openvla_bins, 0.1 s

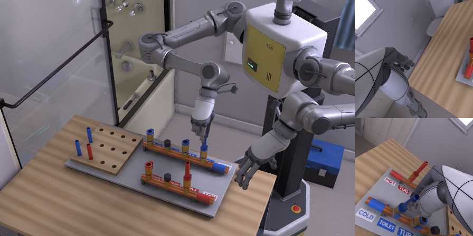R 98 68 1555, 2 78 62, -42 57 -70, 1, tips 17 39 134, 17 65 135, 7 48 68, -12 47 60. L 230 157 1251, 0 76 65, 86 -34 39, 104, tips 9 10 133, 25 -112 135, 6 -113 135, -11 -113 131. Base. Camera 1230, 0 -76 -64

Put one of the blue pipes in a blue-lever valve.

128 128 128 128 128 128 0 128 124 129 127 132 129 128 128 128 128 128 128 128 128 128 128 128 128 255 128 128 128 128 128 128 128 128 128 128 128 128 128 128 128
